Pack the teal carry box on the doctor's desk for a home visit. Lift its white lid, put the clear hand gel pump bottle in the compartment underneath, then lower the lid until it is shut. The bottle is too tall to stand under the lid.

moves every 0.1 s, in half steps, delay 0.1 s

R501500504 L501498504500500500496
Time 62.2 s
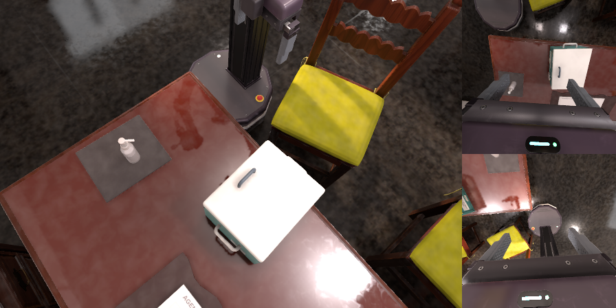C568 R446610440500600500437500577110e433547515 L517615357500600500563500423110e557549422

L501500502498506501500
L502504496497518499485
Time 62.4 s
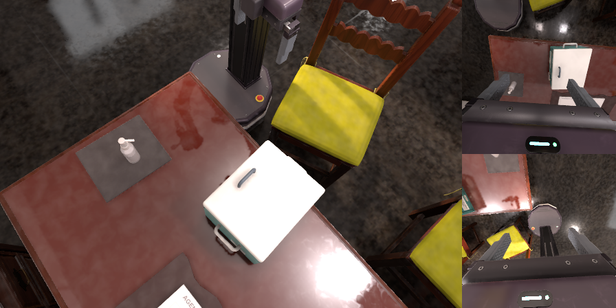C568 R446610440500600500437500577110e433547515 L517615357500600500563500423110e557549422

L501508487493536497500
L500514478489556498487
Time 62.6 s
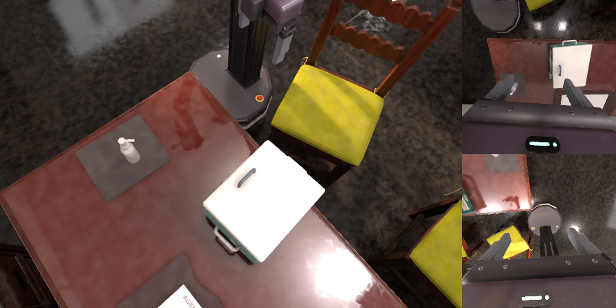C568 R446610440500600500437500577110e433547515 L517616357500600499558499419095e557550422

L501520473486574497500
L502522467483584497486
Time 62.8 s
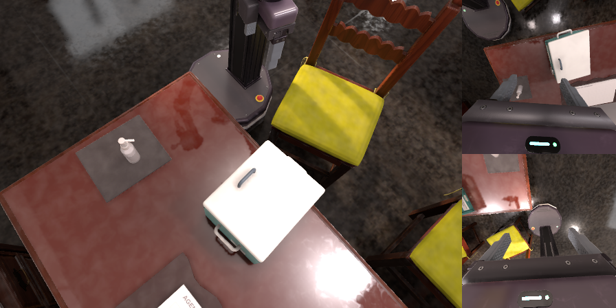C568 R446610440500600500437500577110e433547515 L517618353500600494533494406082e558550422

L501522466482588495500e521516488
L501522466482590491487e526526478
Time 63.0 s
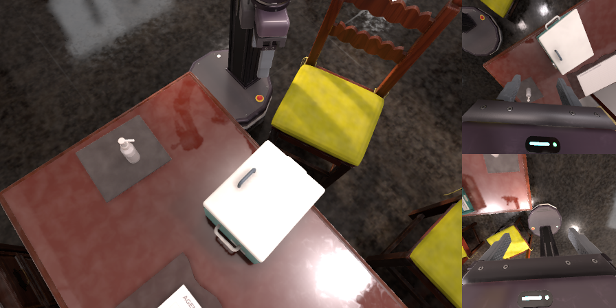C568 R446610440500600500437500577110e433547515 L517621349499599488500488401068e560550422

L500522464481590489500e522526478
L500522464481588486492e523526480
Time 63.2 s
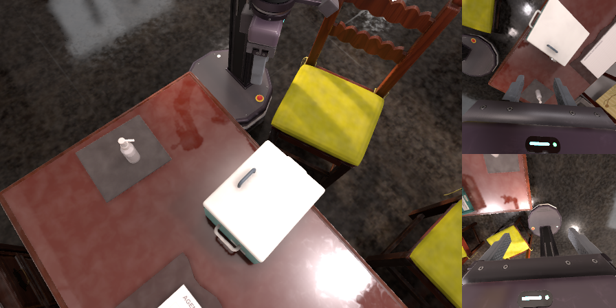C568 R446610440500600500437500577110e433547515 L517624344497598482465482408055e563553420

L501522466479588483500e524530475
L501520466480588480495e519524482
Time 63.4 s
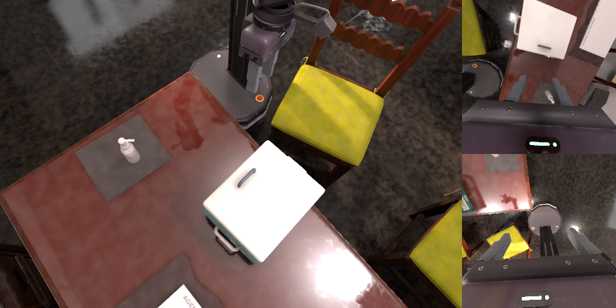C568 R446610440500600500437500577110e433547515 L517626341496597478443479421047e565556418

L501522466479586476500e515524483
R501498504 L501522466478584474500e512520485
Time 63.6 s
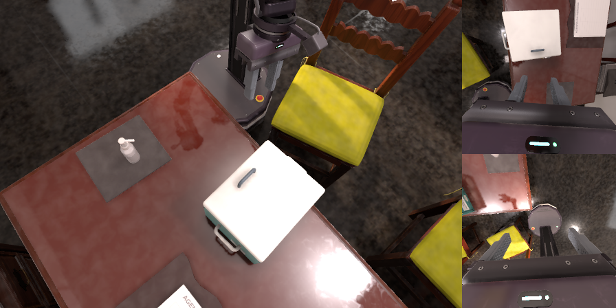C568 R446610440500600500437500577110e433547515 L517629335494595470413480454042e568559416

L501522466477584472500e504508495
L501520466476584471500
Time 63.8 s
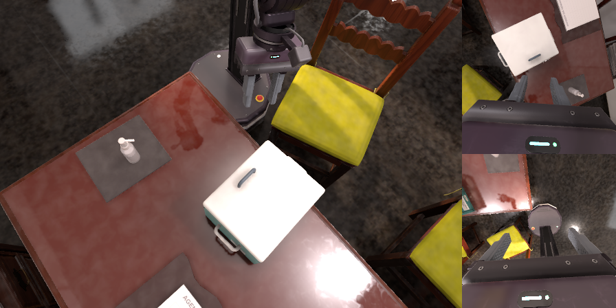C568 R446610440500600500437500577110e433547515 L517632331493593464402488486042e569561415

L501520466476582468500e498504494
L501520468477578465497e503512486
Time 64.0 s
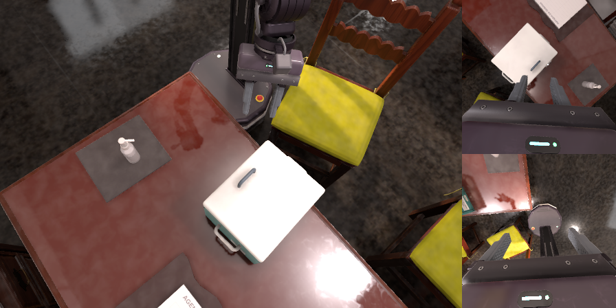C568 R446610440500600500437500577110e433547515 L517634328492591460401496510042e570561415

L500518471479570468500e502510489
L501514476482558473500
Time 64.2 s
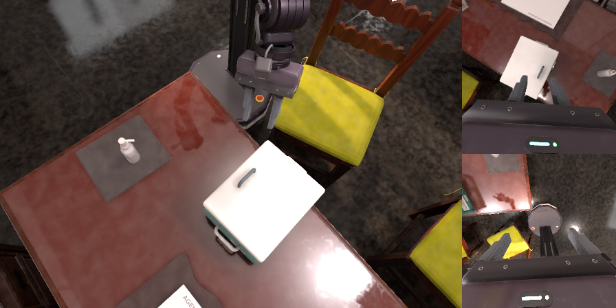C568 R446610440500600500437500577110e433547515 L517637323491588453412515545042e570562414

L501508483485542481500
L500504493489526488500
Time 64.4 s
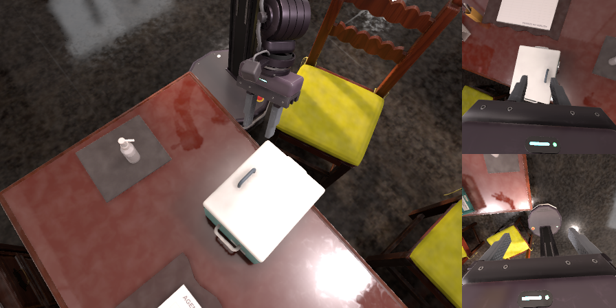C568 R446610440500600500437500577110e433547515 L517639321489586451422524558042e570562414

L502500499496514493500
hold
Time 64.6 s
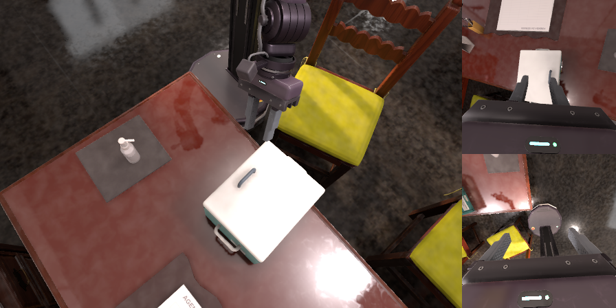C568 R446610440500600500437500577110e433547515 L517640319488585448431530566039e570562414

hold
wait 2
L501498504
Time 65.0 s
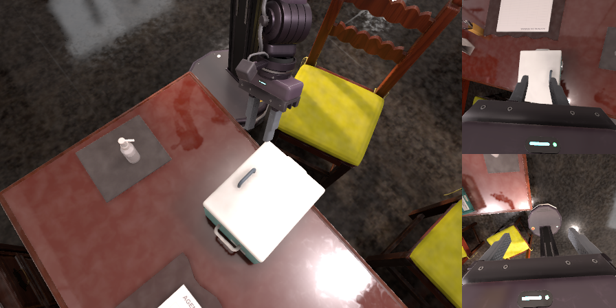C568 R446610440500600500437500577110e433547515 L517640319488585448432531566039e570562414

hold
L500496507
L501496509
